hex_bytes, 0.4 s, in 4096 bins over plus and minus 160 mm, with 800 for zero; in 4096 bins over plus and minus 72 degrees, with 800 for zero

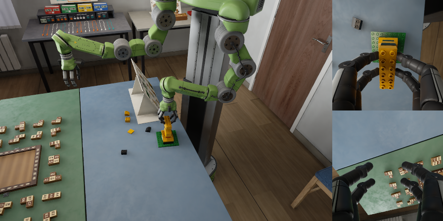R -517 751 1132, 0 100 0, 0 0 -100, 54, tips 19 -35 147, 18 35 147, -18 35 146, -18 -35 147. L 30 926 1001, 0 100 0, 99 0 16, 25, tips 19 20 145, 18 -21 145, -18 -21 145, -18 20 145. Base. Camera 1074, 2 65 76, 100 -2 0

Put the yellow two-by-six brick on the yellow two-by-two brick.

8097FC7F980080080091B8008008008008008008008008008008008007FB8178CE800800800EB3800800800800800800800800800800800800800800800
